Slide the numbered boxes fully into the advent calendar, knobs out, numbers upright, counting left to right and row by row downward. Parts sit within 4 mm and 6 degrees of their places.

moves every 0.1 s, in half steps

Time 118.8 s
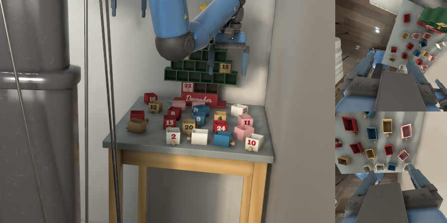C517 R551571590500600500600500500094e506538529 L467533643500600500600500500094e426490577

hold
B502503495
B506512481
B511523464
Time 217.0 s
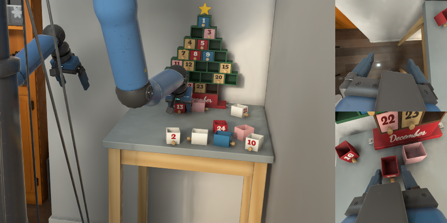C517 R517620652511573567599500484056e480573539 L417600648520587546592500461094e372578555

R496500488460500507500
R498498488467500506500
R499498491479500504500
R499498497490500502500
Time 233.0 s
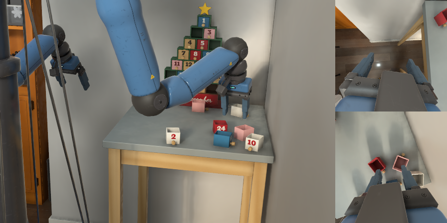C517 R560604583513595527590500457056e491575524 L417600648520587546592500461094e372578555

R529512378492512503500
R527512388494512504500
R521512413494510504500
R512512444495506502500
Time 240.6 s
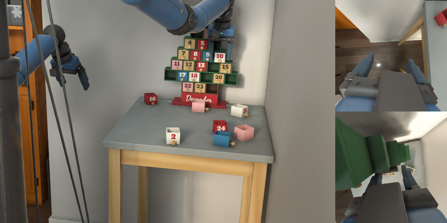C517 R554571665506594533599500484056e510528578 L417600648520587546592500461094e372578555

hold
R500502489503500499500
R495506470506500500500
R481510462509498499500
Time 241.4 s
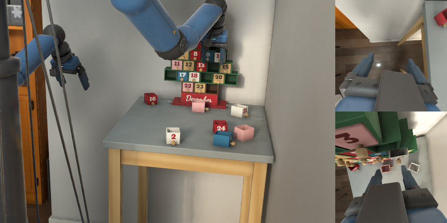C517 R546575659506591541599500485056e503545569 L417600648520587546592500461094e372578555

R497502529
R504500528
R503498519
R501498509
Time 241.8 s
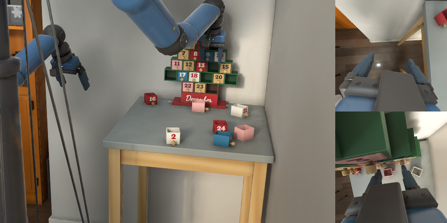C517 R545575664506591542599500484056e504542572 L417600648520587546592500461094e372578555

hold
hold
hold
hold
hold
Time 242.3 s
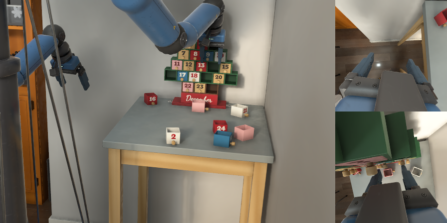C517 R545575664507591542599500484056e504541572 L417600648520587546592500461094e372578555

R495510487500500500508
R487528475497498501500
R477562477493498501500
R470590488493496501500
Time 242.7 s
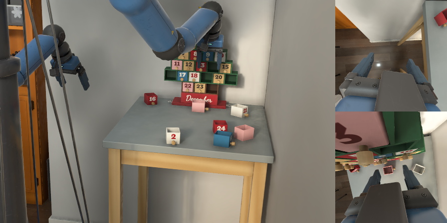C517 R543582661506592540599500485064e501546569 L417600648520587546592500461094e372578555

R468602493493496501500
R472596495493496501500
R478576495494498500500
R486550496
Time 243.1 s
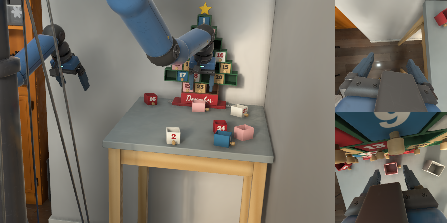C517 R537603659504594535599500488064e498550567 L417600648520587546592500461094e372578555

R492524499
hold
hold
hold
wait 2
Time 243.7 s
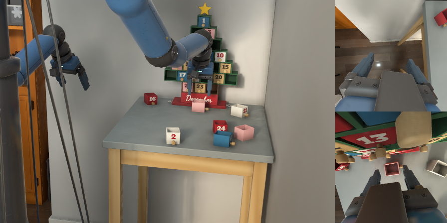C517 R536606659504594535599500487064e497550567 L417600648520587546592500461094e372578555

hold
R502498501
hold
hold
hold
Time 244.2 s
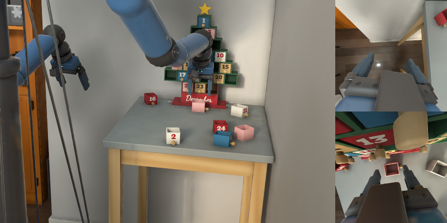C517 R536606659504594535599500487064e497550567 L417600648520587546592500461094e372578555

R498530499497500501500
R498558499
R500554500
R500536500
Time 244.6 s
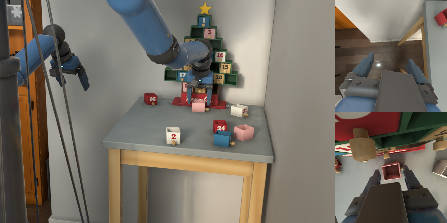C517 R536616659504594533599500488064e498548569 L417600648520587546592500461094e372578555

R500518500
hold
hold
hold
R500500500500500500480
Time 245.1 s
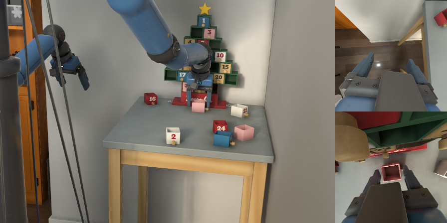C517 R536617659504594534599500488064e498548569 L417600648520587546592500461094e372578555

hold
hold
hold
hold
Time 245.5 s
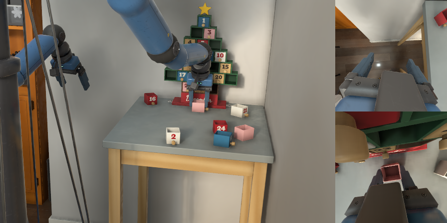C517 R536618659504594534599500488049e498548569 L417600648520587546592500461094e372578555

hold
R499496497
R495482496500506500500
R488470488500518500500
R467478471500542500500
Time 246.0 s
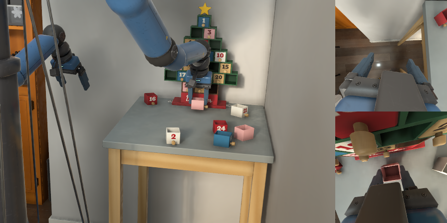C517 R534614658506594533598500481049e496551567 L417600648520587546592500461094e372578555

R451492458500564500500
R450502459501564498500
R461508469500552500500
R480520481500530500500
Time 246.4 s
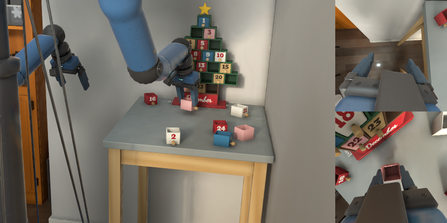C517 R525614649520594528580500441049e486562558 L417600648520587546592500461094e372578555

R494526493
R498520499
hold
R500498500
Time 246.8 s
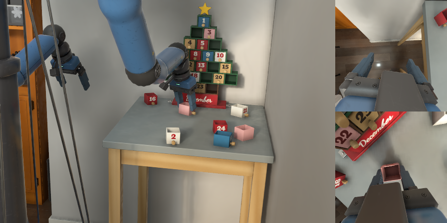C517 R524618649522594527578500437049e485563557 L417600648520587546592500461094e372578555

hold
R500498500500500500516
hold
hold
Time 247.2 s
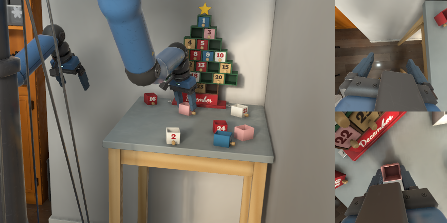C517 R524617649522594527578500437058e485563557 L417600648520587546592500461094e372578555

hold
R500496500
R500474500
R500450500500498500500
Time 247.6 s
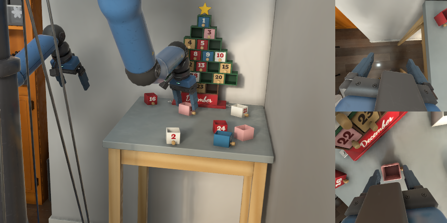C517 R524615649522594527578500437065e485562557 L417600648520587546592500461094e372578555

R503448499500488500500
R505460498503474499500
R508478497504452500500
R510494496505430498500
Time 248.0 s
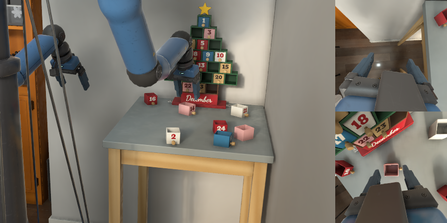C517 R525606648516593533590501455065e487563556 L417600648520587546592500461094e372578555

R514500493507414499500
R513502490507408499500
R511502489509406499500
R509502489510406502500
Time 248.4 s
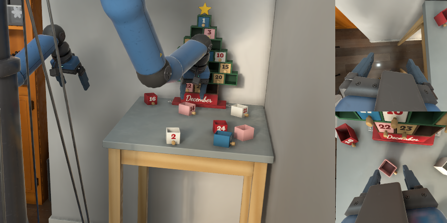C517 R528607647490591540597501522065e494562554 L417600648520587546592500461094e372578555

R509500489507412503500
R510502487506422502500
R506504490506442502500
R506506492504462502500
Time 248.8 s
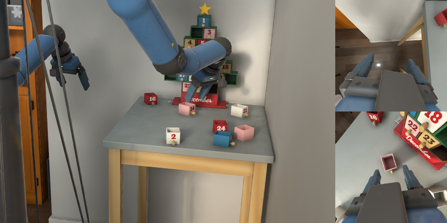C517 R530607644466588532569500572065e504553560 L417600648520587546592500461094e372578555

R502504496502480501500
R501500498
hold
hold
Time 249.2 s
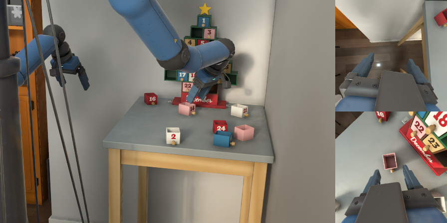C517 R530608644463588530563500578065e506551561 L417600648520587546592500461094e372578555

R495532502
R490560504
R491554505
R496534505
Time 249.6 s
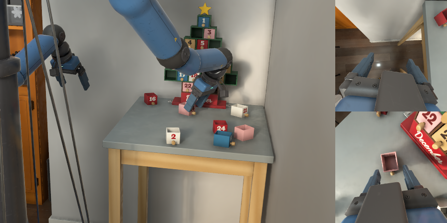C517 R529617644463588530563500578065e506550563 L417600648520587546592500461094e372578555

R497516501
hold
hold
R500500500
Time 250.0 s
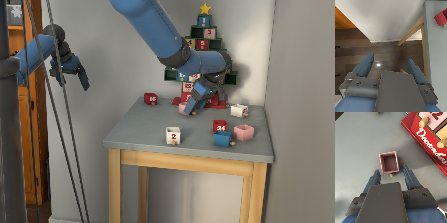C517 R528619645463588530563500578065e506549563 L417600648520587546592500461094e372578555

hold
hold
R500498500498500499470
hold
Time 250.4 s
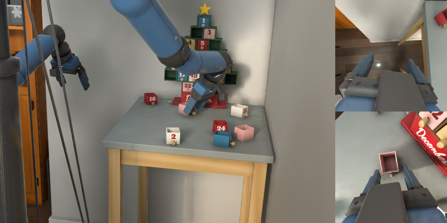C517 R528620645463588529563500578065e506549563 L417600648520587546592500461094e372578555

hold
hold
hold
hold
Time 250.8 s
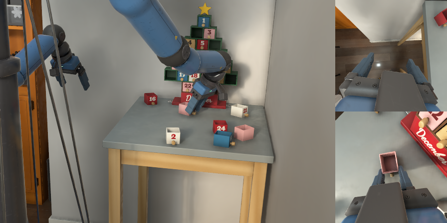C517 R528619645463588529563500578041e506549564 L417600648520587546592500461094e372578555

R500494500
R500466500
R502436501500504500500
R513416505501524498500
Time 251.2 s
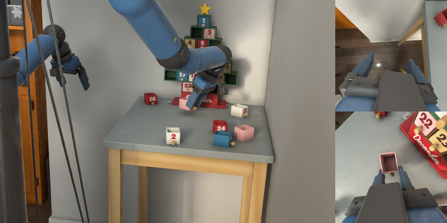C517 R529612645464588530564500577040e505551562 L417600648520587546592500461094e372578555

R527410509500550500500
R542414513502576501500
R554420516500594500500
R557426520500596500500
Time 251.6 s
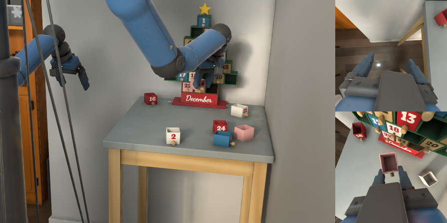C517 R537593648485589544594500533040e502556557 L417600648520587546592500461094e372578555

R553434524502588501500
R539454531502562501500
R523476538500532500500
R511490526500512500500
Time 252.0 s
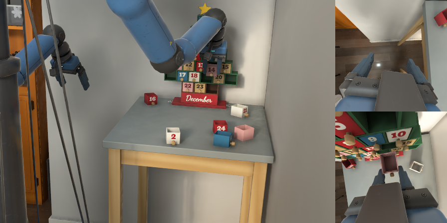C517 R546583655506588546599500486040e501553562 L417600648520587546592500461094e372578555

hold
hold
hold
hold
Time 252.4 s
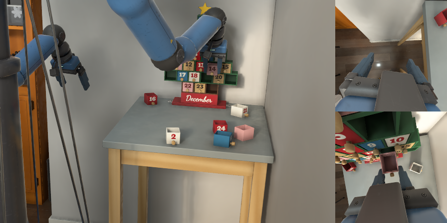C517 R546582656507588546599500485040e502552563 L417600648520587546592500461094e372578555

R501500507
R505500515
R507498525
R506498533
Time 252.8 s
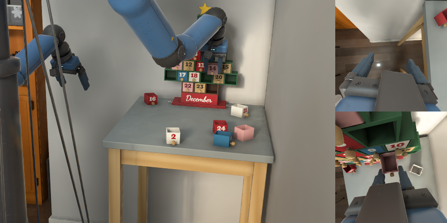C517 R547583659507588546599500485040e503549565 L417600648520587546592500461094e372578555

R505498539
R505500539
R503500523
hold
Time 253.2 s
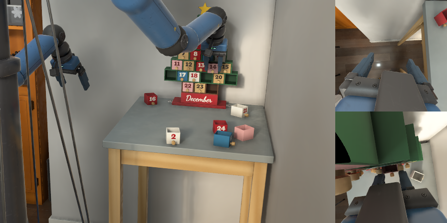C517 R548583666507588546599500485040e504542571 L417600648520587546592500461094e372578555

hold
R501498498
R500498500500500500516
hold
hold
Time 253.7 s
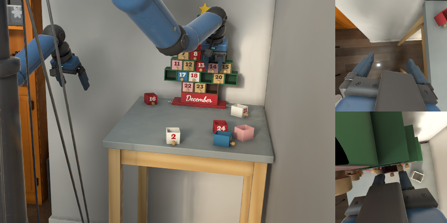C517 R548582666507588546599500485040e504542571 L417600648520587546592500461094e372578555

hold
hold
hold
R500500496
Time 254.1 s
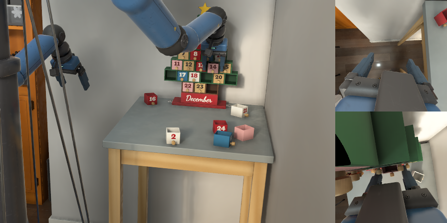C517 R548582666507588546599500485056e504542571 L417600648520587546592500461094e372578555

R496504479
R490508461500502500500
R472512464
R455514477
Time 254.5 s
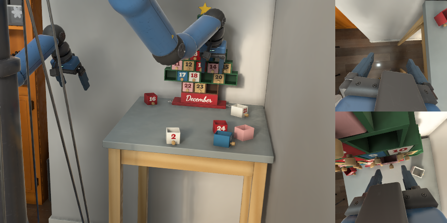C517 R545584660507588546599500484056e501550566 L417600648520587546592500461094e372578555

R458512496
R473508513
R489504526
R502500531
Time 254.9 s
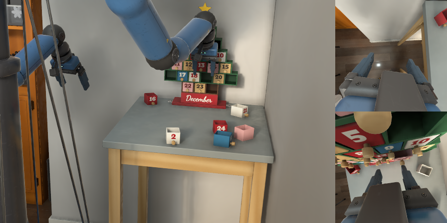C517 R539586662508588546599500484056e498551566 L417600648520587546592500461094e372578555

R505498524
R504498512
R500498504
hold
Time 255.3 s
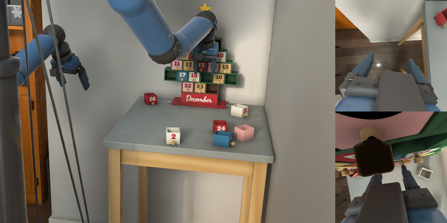C517 R540586665507588546599500484056e499548568 L417600648520587546592500461094e372578555

hold
hold
R504502469498494499508
R509506432493486501500
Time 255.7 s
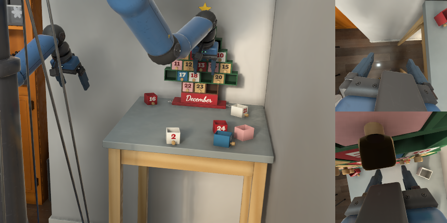C517 R540586663507589546599500486056e499550567 L417600648520587546592500461094e372578555

R522520401486478503500
R535528385480470500500
R541534376477464499500
R544534375477464499500
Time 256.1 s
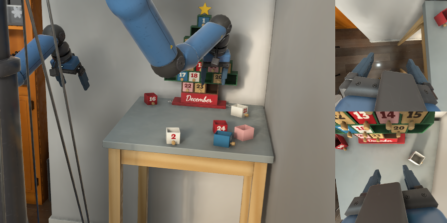C517 R547592639499594534600499507064e503557556 L417600648520587546592500461094e372578555

R544534375477464499500
R544532375476464496500
R544532375476466494500
R544532375477466493500
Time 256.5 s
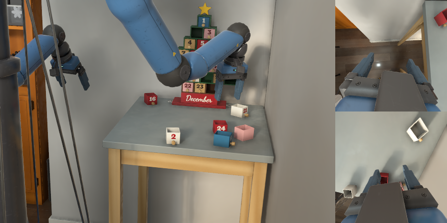C517 R557599612495599516594500533064e506561547 L417600648520587546592500461094e372578555

R544532380478466491500
R542530390480468491500
R531526415485476494500
R521520446492484494500
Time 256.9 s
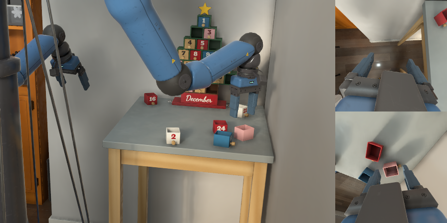C517 R566606589499600502584500554064e506564539 L417600648520587546592500461094e372578555

R511510474495492496500
hold
R499500497
R498500499
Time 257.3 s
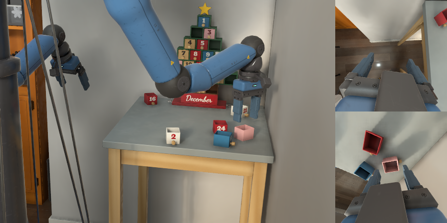C517 R568607585500600500582500557064e506565537 L417600648520587546592500461094e372578555

R500506500
R500532500
R498556499
R498552499
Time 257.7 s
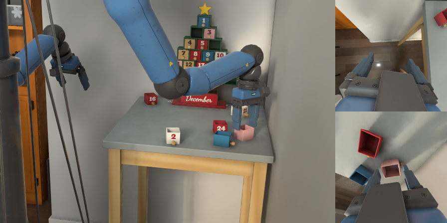C517 R568616585500600500582500557064e505566537 L417600648520587546592500461094e372578555

R500534500
R500516500
R500504500
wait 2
R500500500500500500480
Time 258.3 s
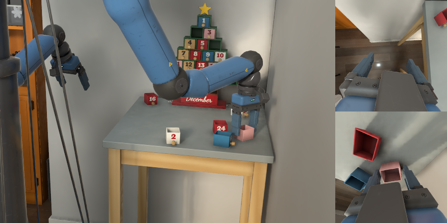C517 R568619586500600500582500557064e505566536 L417600648520587546592500461094e372578555

hold
hold
hold
hold
hold
